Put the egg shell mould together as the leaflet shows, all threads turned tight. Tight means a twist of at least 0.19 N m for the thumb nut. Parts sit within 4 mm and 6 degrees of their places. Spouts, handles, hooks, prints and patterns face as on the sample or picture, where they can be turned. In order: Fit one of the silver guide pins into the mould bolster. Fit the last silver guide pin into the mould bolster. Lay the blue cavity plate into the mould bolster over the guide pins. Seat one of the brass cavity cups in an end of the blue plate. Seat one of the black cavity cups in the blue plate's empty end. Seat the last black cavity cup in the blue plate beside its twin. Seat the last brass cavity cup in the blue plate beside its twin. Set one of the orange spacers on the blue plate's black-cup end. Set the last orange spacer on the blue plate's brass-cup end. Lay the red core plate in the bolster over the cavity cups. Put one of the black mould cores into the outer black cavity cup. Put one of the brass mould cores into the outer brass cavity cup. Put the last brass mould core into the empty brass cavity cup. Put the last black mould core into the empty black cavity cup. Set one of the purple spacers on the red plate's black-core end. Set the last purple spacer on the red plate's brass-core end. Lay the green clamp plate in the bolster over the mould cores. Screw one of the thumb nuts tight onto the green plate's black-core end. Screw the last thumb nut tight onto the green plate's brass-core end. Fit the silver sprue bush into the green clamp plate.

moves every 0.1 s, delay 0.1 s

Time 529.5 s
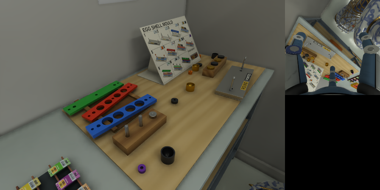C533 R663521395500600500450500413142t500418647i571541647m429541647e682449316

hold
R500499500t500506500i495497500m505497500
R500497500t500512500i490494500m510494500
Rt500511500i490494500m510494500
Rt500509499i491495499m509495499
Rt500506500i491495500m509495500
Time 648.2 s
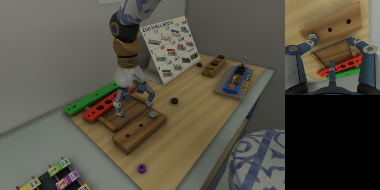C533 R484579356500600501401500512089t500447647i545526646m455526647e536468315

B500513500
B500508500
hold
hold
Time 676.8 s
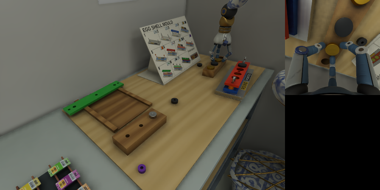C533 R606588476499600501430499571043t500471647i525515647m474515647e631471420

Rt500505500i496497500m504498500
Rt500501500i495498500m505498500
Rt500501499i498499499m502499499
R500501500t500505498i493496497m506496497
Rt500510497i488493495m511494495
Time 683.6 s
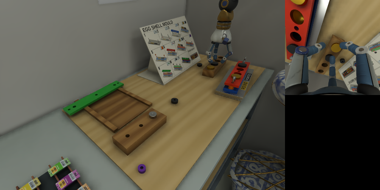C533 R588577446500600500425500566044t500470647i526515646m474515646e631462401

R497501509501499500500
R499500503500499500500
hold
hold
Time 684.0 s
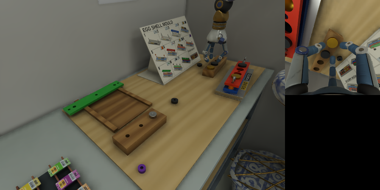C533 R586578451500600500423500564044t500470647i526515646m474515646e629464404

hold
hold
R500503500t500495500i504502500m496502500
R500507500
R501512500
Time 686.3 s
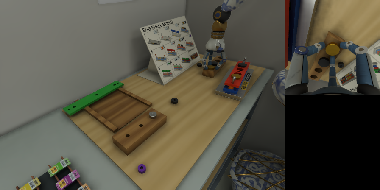C533 R587588451499600500423499564044t500470647i526515647m474515647e625468407

Rt500505500i495497500m505497500
Rt500505500i495497500m505497500
Rt500502499i497498499m503498499
Rt500506497i491495496m508495496
Rt500510495i486492493m513492493
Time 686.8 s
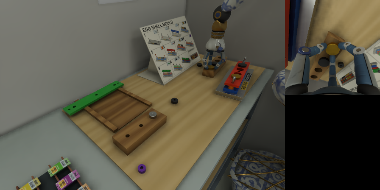C533 R587588451499600500423499564036t500474647i523513648m478513648e625468407

Rt500511496i485492493m515492493
R500496500t500511496
R500490500m514492494
R500480500
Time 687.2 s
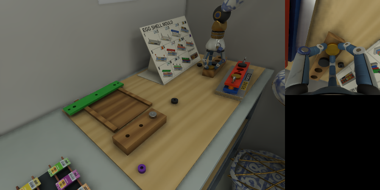C533 R587588451500600500423500564033t500475646i522512646m479512646e625468407

R501472499500501500500
R505468493500505500500
R510469485500509500500
R518477473500512500500
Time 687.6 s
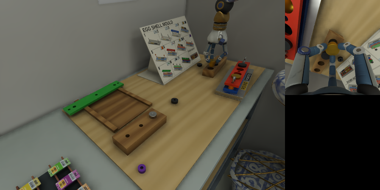C533 R587577450499600500425499567033t500475646i522512646m479512646e630463403

R526487463500514500500
R528494459500514500500
R528498460499514499500
R524500465499513499500
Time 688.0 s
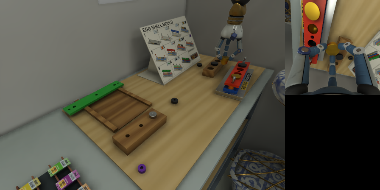C533 R597570435498600501440498580033t500475646i522512646m479512646e642454392

R519501472500510499500
R513502480499507499500
R508502489499504500500
R503500496
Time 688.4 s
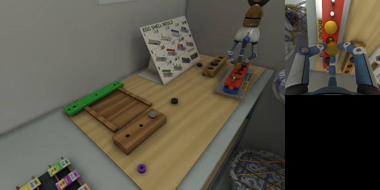C533 R606571421499600501454499589033t500475646i522512646m479512646e652450386

R501499498
hold
hold
hold
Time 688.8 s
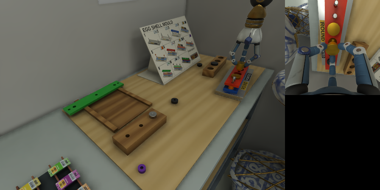C533 R607571420499600500455499589033t500475646i522512646m479512646e652450386

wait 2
R500503501
R500507501
R500512501
R500516500
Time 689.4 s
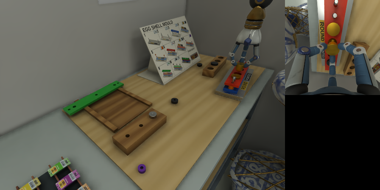C533 R606574421499600500455499589033t500475646i522512646m479512646e649451387

R500518500
R501516500
R501511500
R500506500
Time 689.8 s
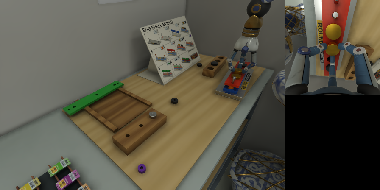C533 R607582421499600500455500589033t500475646i522512646m479512646e643453390

R500502500
hold
hold
R500500500t500508497i490494495m511494495
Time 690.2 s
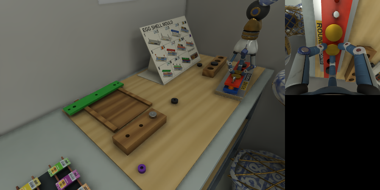C533 R606583421499600500455499589035t500475646i522513647m478512647e642454390

Rt500503499i497498499m504498499
Rt500499500i501500500m499500500
Rt500499500i501501500m499501500
Rt500498500i501501500m498501500
Rt500498500i502501500m498501500
Rt500497500i503502500m497502500
Rt500498500
Rm499501500
Ri502501500
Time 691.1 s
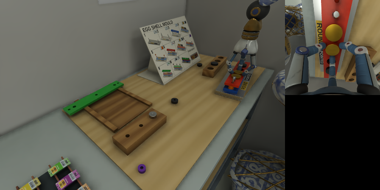C533 R606583421499600500455499589043t500471646i526515647m474514647e642454390

R500499500
R500496500
R500491502i499500500
R498487507500501500500i499500500m499501500
R495485515
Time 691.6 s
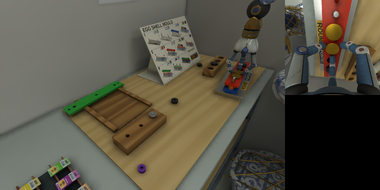C533 R606580422499600500455499589044t500471646i527515647m474515647e645453389

R492491529500502499500t500499500
R489498540500503499500
R488502546500503500500
R489502546
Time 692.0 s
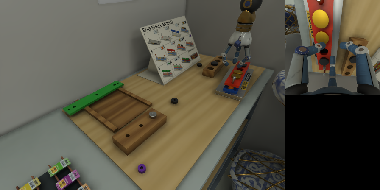C533 R603577433500600500457500591045t500470646i526515647m474515647e641455393

R489501546501502500500
R489501544501503500500
R491501537e486514517
R493501530501501501500e489512513
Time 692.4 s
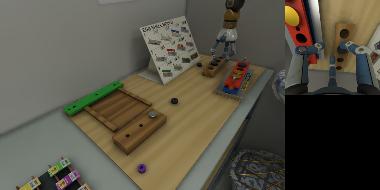C533 R598577456500600500461500592045t500470646i526515647m473515647e632463405

R495500520501501501500
R497500512
R499500505
hold
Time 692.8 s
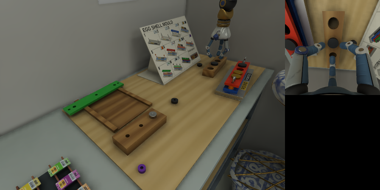C533 R596578463500600500462500592045t500470646i526515647m473515647e630465408

hold
hold
R500500500
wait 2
R500503500t500496500i504502500m497502500
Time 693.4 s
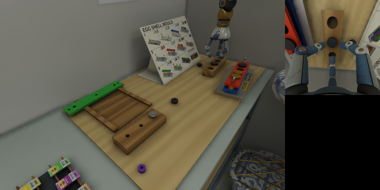C533 R596578463500600501462499592045t500470646i526515647m473515647e630465408

R500507500
R500512500
R500517499
R500517500
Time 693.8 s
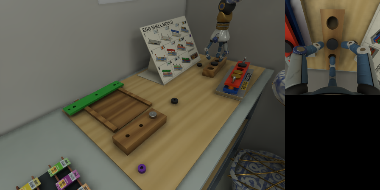C533 R596582463500600501462499593052t500466647i530517647m471517647e629467409

R500514500
R500510500
R500506500
R500503500
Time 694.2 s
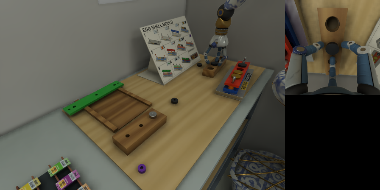C533 R596588463500600501462499592053t500466647i530518647m471517647e626470412

hold
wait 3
Rt500505500i496497500m504497500
hold
Rt500505500i496497500m505497500
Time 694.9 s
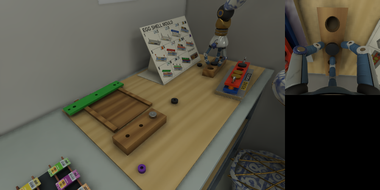C533 R596588463500600501462499592046t500469647i528516647m473516647e626470412

Rt500505500i496498500m505498500
Rt500505500i496498500m505498500
Rt500505500i496498500m505497500
Rt500499500i496498500m504497500
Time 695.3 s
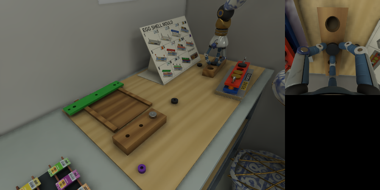C533 R596588463500600501462499592036t500475647i524513647m478513647e626470412

Rt500501499i498499499m501499499
Rt500506498i494496497m506496497
Rt500511496i489494495m511494495
Rt500512496i487492494m514492494
hold
R500498500
R501494500i487492494
R501486500
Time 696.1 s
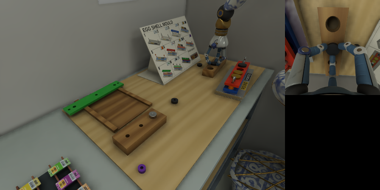C533 R596588463500600501462499592033t500476646i522513646m479512646e626470412

R500477500
R501472499500503500500
R503472496500507500500
R506476489500510500500
